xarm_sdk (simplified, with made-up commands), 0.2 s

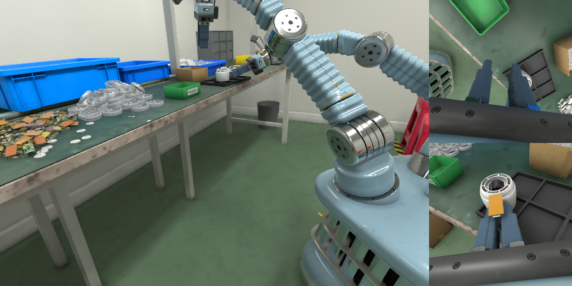R 578 365 794, 15 91 -39, 99 -17 0, 11. L 478 511 919, 22 5 -98, 98 -5 21, 27. Camera -392 696 931, 89 -21 -40, -25 -97 -5
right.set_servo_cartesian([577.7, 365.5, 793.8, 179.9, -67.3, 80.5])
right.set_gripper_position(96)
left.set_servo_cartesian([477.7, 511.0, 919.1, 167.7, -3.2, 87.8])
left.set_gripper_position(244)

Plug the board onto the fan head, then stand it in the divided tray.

right.set_servo_cartesian([577.8, 367.2, 788.9, 180.5, -67.7, 80.4])
right.set_gripper_position(0)
left.set_servo_cartesian([477.8, 510.8, 919.2, 167.6, -3.2, 87.8])
